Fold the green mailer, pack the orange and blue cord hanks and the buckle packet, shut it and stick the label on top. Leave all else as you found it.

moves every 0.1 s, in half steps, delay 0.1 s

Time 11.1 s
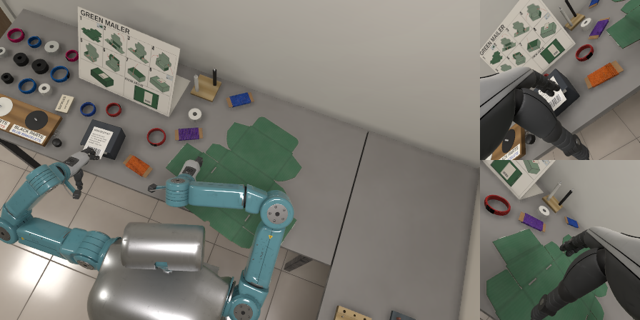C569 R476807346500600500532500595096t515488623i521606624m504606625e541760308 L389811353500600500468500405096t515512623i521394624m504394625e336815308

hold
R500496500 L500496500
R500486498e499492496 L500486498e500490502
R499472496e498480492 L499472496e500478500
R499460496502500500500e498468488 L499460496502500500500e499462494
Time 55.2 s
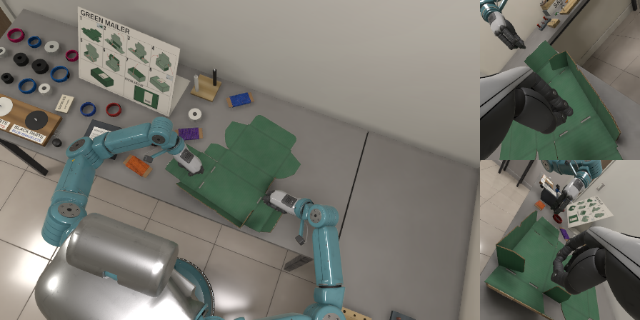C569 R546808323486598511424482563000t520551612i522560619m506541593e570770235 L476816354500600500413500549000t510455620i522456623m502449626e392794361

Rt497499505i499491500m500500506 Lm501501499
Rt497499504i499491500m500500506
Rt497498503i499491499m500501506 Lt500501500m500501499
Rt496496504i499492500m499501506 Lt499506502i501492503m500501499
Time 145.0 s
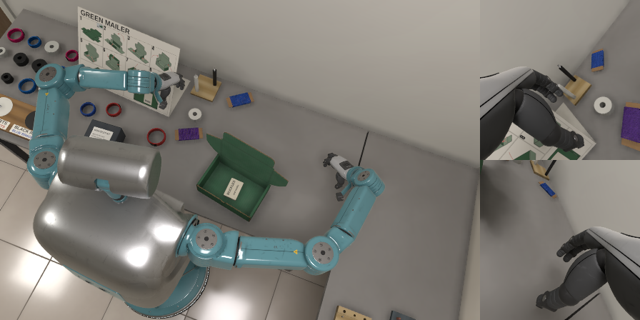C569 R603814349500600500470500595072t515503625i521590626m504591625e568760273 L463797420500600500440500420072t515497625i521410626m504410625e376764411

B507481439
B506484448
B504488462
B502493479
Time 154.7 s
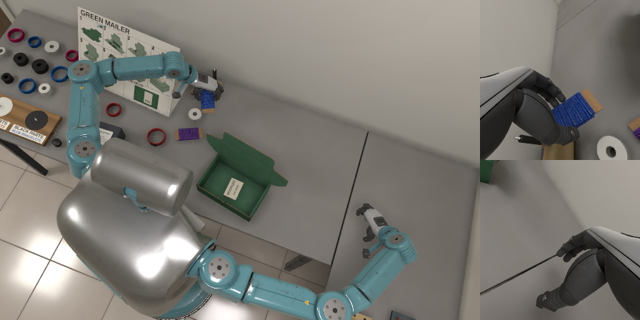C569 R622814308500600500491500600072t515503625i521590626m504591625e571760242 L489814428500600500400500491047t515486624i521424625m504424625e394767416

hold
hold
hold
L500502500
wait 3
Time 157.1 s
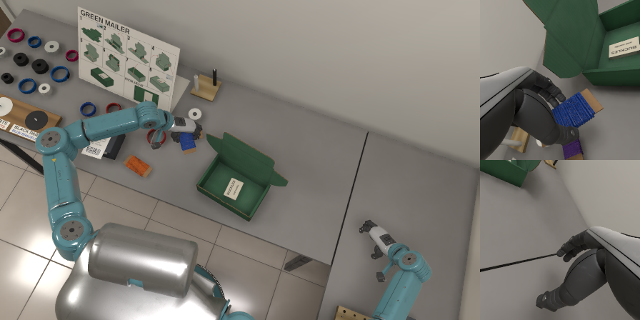C569 R625814293500600500473500596072t515503625i521590626m504591625e588760219 L471814387500600500404500472047t515486624i521424625m504424625e380768357

Lt502483498m500507498
hold
hold
L504502479500508500500
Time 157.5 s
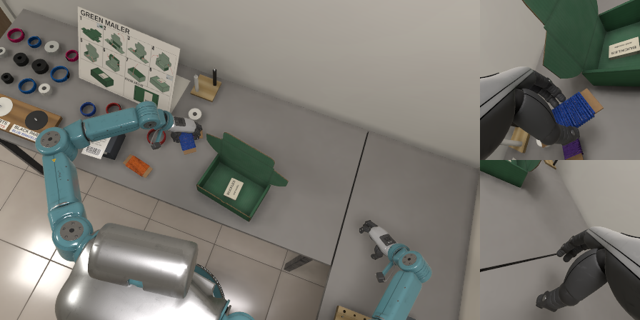C569 R625814293500600500473500596072t515503625i521590626m504591625e588760219 L471814387500600500404500472047t515486624i521424625m504424625e380768356

L509506453500516500500
L525508430500526500500
L541508417500534500500
L561508415498540500500
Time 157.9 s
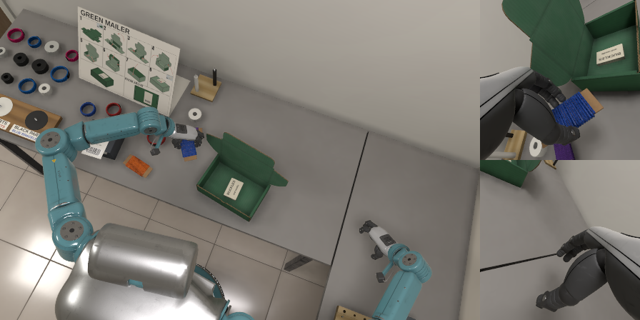C569 R625814293500600500473500596072t515503625i521590626m504591625e588760219 L473815378500600500402500482047t515486624i521424625m504424625e380768356

L577508424498540500500
L587506436496538501500e589510519
L595504443496538501500e599508515
L597504446498536500500e608506509
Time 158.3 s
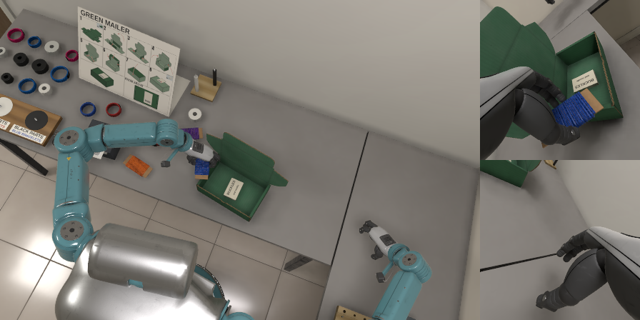C569 R625814293500600500473500596072t515503625i521590626m504591625e588760219 L488817362499600499401500511047t515486624i521424625m504424625e394771360

L596506449498536500500
L583512455498532500500
L566526463496524501500
L542552477494514501500
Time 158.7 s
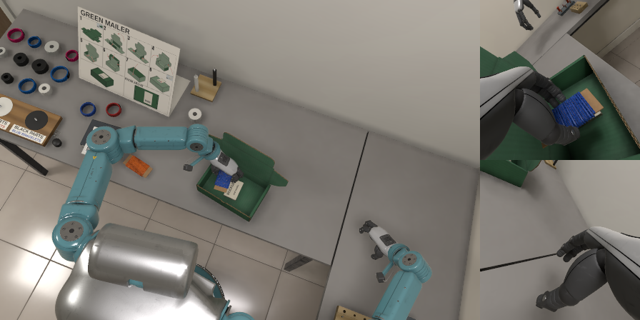C569 R625814293500600500473500596072t515503625i521590626m504591625e588760219 L508818351498600497407499536047t515486624i521424625m504424625e416773360

L524572489494508501500
L509576496496504503500
L502564500496500503500
L498550500498500500500
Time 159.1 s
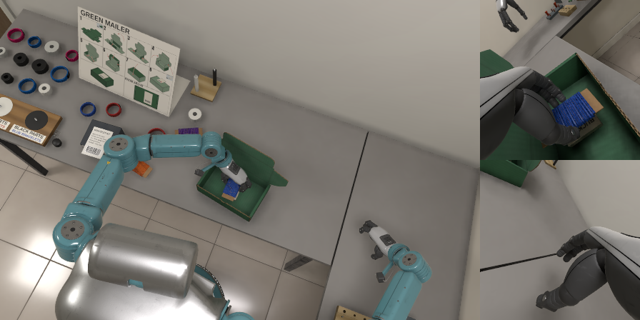C569 R625814293500600500473500596072t515503625i521590626m504591625e588760219 L514831348496600493410499543047t515486624i521424625m504424625e425780356

L498538500
L500520500
hold
hold
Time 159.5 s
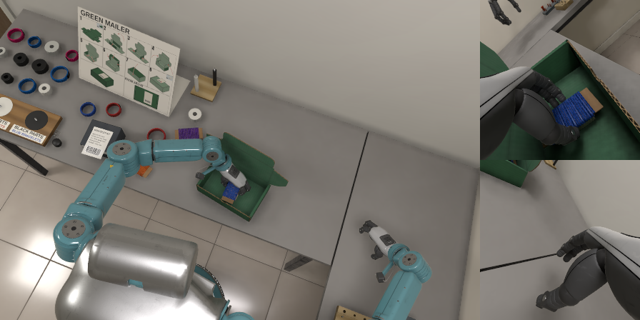C569 R625814293500600500473500596072t515503625i521590626m504591625e588760219 L514839348496600492410499543047t515486624i521425625m504424625e425785354

Lt500487499i500508499m500505499
Lt500496500i500503500m500502500
Lt500501500i500499500m500499500
Lt500501500i500499500m500499500
Lt500501500i500498500m500498500
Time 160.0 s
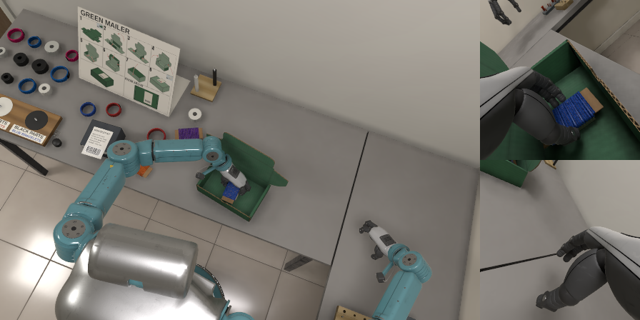C569 R625814293500600500473500596072t515503625i521590626m504591625e588760219 L514839348496600492410499543050t515488625i521423625m504423625e425785354

Lt500502500i500498500m500497500
Lt500505500i500493500m500493500
Lt500510500i500488500m500488500
Lt500507500
